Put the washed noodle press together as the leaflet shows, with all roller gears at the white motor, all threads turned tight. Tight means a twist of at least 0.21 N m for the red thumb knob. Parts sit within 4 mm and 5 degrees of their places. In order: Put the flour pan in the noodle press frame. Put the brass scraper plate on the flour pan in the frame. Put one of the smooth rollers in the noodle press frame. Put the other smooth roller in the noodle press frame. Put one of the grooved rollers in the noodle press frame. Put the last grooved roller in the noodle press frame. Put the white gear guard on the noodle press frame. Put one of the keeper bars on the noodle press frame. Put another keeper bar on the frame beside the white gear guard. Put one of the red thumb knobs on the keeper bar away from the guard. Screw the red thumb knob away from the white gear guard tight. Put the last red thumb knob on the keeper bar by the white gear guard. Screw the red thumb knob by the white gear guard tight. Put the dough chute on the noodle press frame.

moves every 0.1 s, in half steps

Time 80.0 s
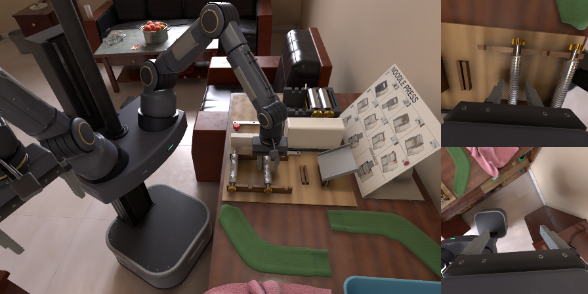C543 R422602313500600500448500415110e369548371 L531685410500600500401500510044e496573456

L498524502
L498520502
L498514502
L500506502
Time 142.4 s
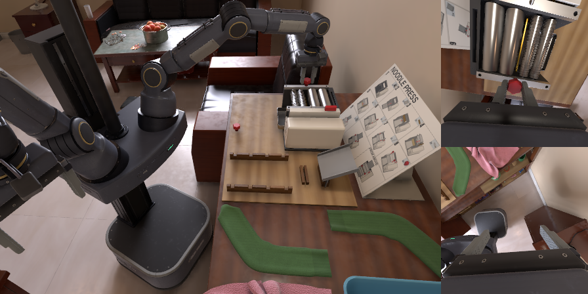C543 R422601313500600500448500415110e369548371 L582657501500600500401500510029e508583481

L500502500500606500500e499496510
L500504500500602498510
L500504500500582500508
L500502500500554500500
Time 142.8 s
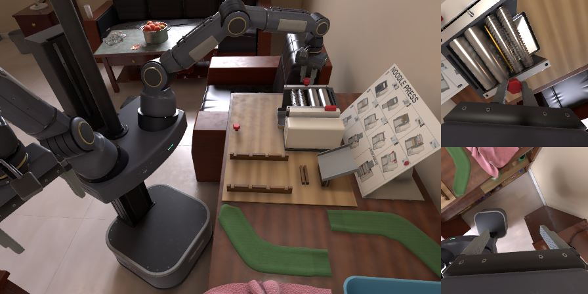C543 R422602313500600500448500415110e369548371 L582657501500600501428499569029e507581484

L500502500498512500500
L498502500498470500500
L496500500500430500500
L498498500500402500500e502506480
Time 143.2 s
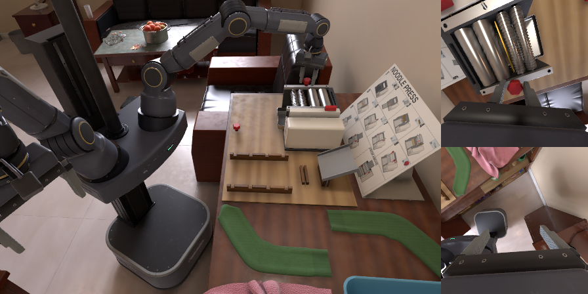C543 R422601313500600500448500415110e369548371 L582657501500600500410500543037e507582484

L498498502500392500500
L498498500500392500500
L498498500500390500500
L498498500500390500500
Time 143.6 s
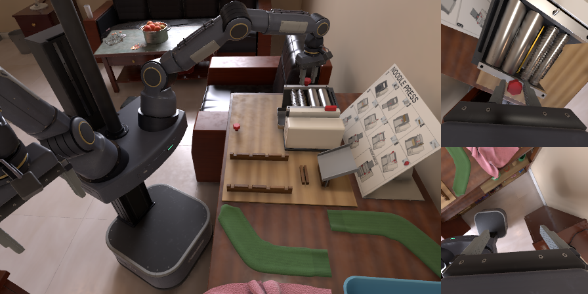C543 R422601313500600500448500415110e369548371 L582657501500600500407500462037e508583480

L498498500500392500500e504512480
L498498502500390500500
L498498500500390500500
L498498500500390500500
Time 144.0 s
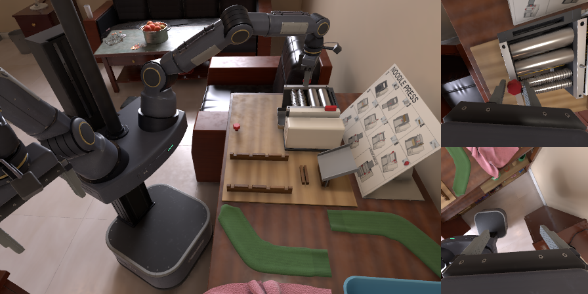C543 R422601313500600500448500415110e369548371 L582657501500600500465500406037e509584476

L498500500500390502500
L498498500500390500500e506512481
L498498500500388500500
L498498500500390500500
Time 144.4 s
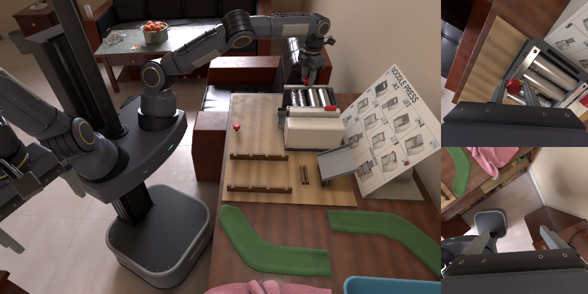C543 R422601313500600500448500415110e369548371 L582657501500600500547500412037e510586473

L498500502500390500500
L498500500500392500500e505514486
L496498500500390500500
L498498500500388500500
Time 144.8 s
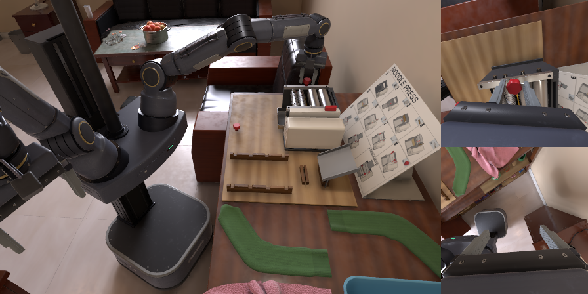C543 R422601313500600500448500415110e368548371 L582657501500600500597501474037e510589470

L498498500500388498500
L498498502500390498500e505514486
L498498500500392500500
L498500500500390500500
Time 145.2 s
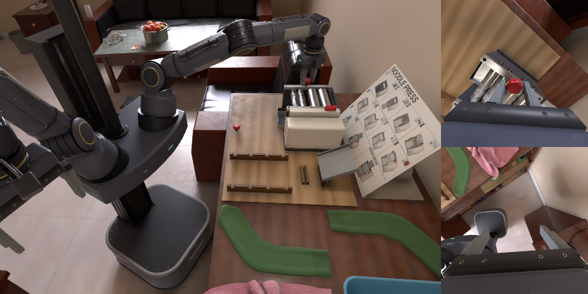C543 R422601313500600500448500415110e368548371 L582657501500600500584500555037e511591468

L498498502500390500500
L498498502500390500500e505516492
L498500500500392500500
L498500500500394500486
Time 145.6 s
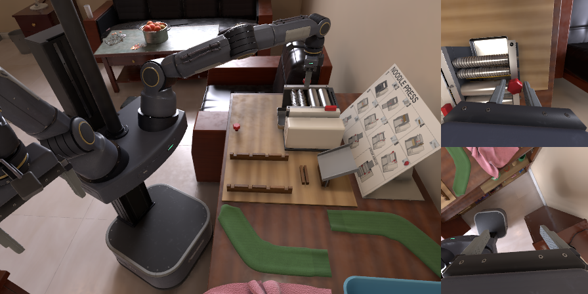C543 R422601313500600500448500415110e368548371 L582657501500600500516500599037e512594466

L498498500500414498500
L498498500500446498500
L498498500500472500500
hold
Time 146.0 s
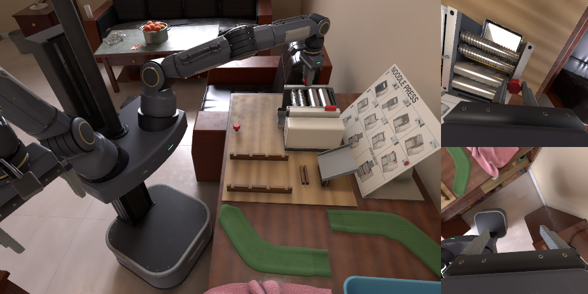C543 R422601313500600500448500415110e369548371 L582657501500600500480500598030e512594465

hold
L498498500500502500493
hold
hold
L498498500500520500500
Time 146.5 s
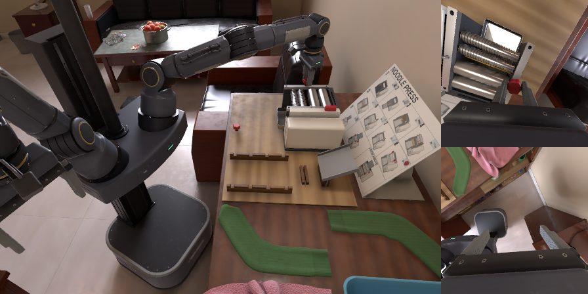C543 R422601313500600500448500415110e369548371 L582657501500600500483500599030e512594465

L498498500500542500500e502504500
L498498500500572500500
L498498500500598500500
L498498500500606500500
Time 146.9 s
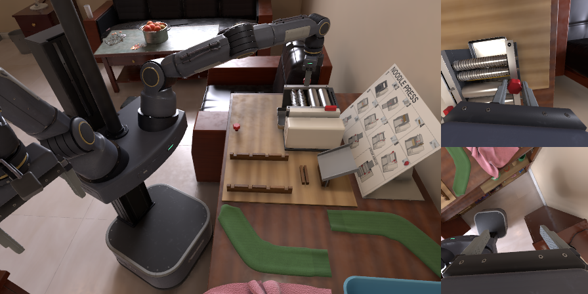C543 R422601313500600500448500415110e369548371 L582657501500600500541500591030e512593466

L498498500500608500500e499494508
L498498500500610500500
L498498500500610500500
L498500500500610500500
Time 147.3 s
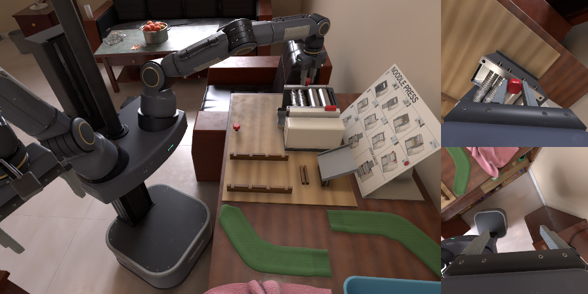C543 R422601313500600500448500415110e369548371 L582657501500600500591500541030e511591468

L498500500500610500500e499492508
L500500502500610500500
L500500502500610500500
L500500502500610500500
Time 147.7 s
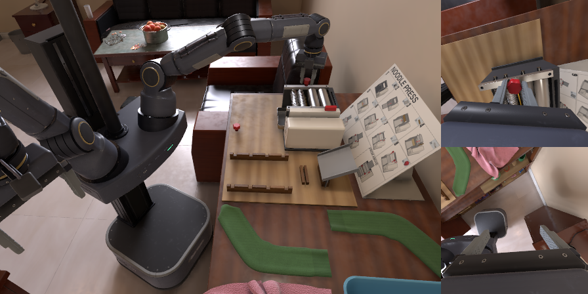C543 R421602313500600500448500415110e369548371 L582657501500600500587500451030e510589471

L500500500500608500500e497494508
L500500500500612498500
L500500500500610500500
L500500500500612500500
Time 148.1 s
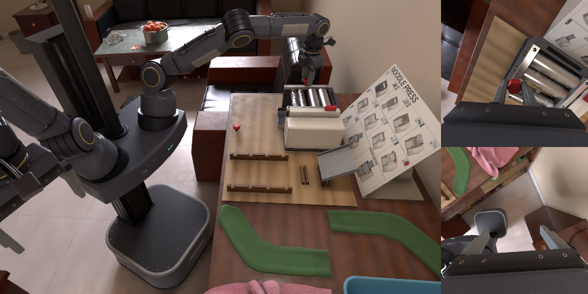C543 R422601313500600500448500415110e369548371 L581657501500600500523500403030e509586473

L502500500500610498500e499496510
L502500500500612500500
L502500500500610500500
L502500500498608498500
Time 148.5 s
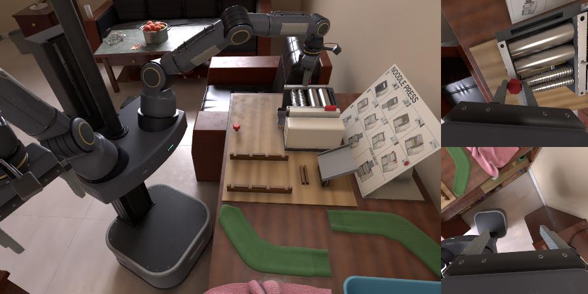C543 R422601313500600500448500415110e369548371 L582657501499600501443500418030e509585476

L502500498498610498500
L500500498498612500500e499496512
L500500498498612500500
L500500498498610500500
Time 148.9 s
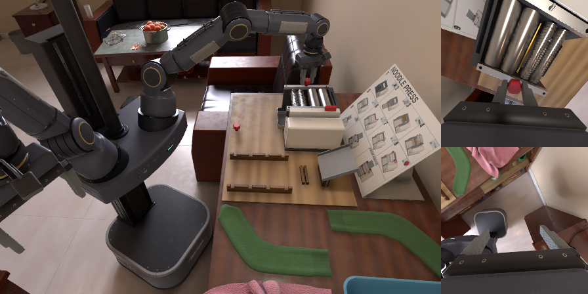C543 R422601313500600500448500415110e369548371 L582657501500600500403500477030e508583480

L500500498498608500500
L500500498498610500500
L500500498498604500510e499500512
L500500498500582500508
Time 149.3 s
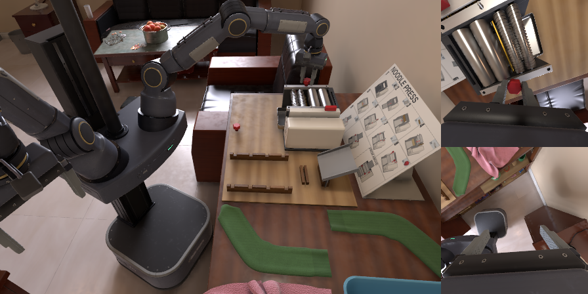C543 R422601313500600500448500415110e369548371 L582657501500600500416500554030e507582483

L498500498500556500500
L498498500498510500500
L496498502498468500500
L496498502500430500500
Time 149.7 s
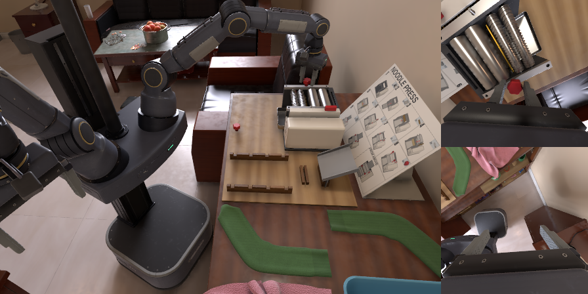C543 R422601313500600500448500415110e369548371 L582658501500600500423500564038e507582484

L498498500500402500500
L498498498500392500500
L498498498500388500500e506510477
L498500500500388500500
